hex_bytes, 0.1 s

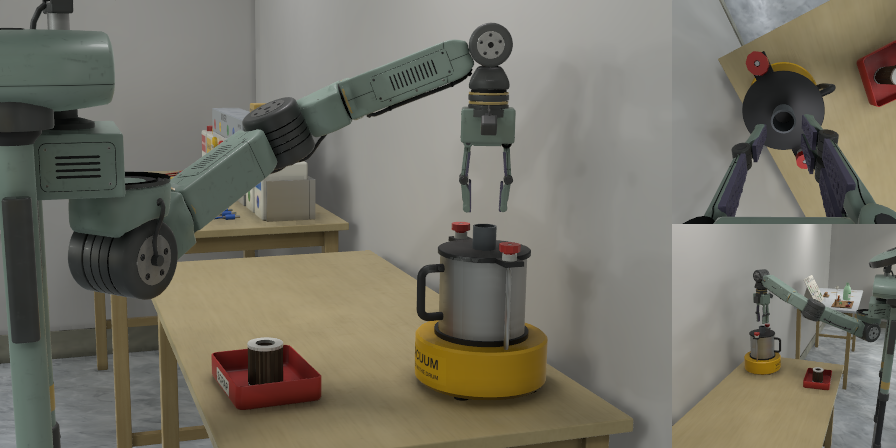R 241 250 1541, 0 100 0, -99 0 13, 44. Base. Camera 557, 0 19 98, 100 0 0

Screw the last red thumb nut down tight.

90879E7F08057FA74AA1D800800800
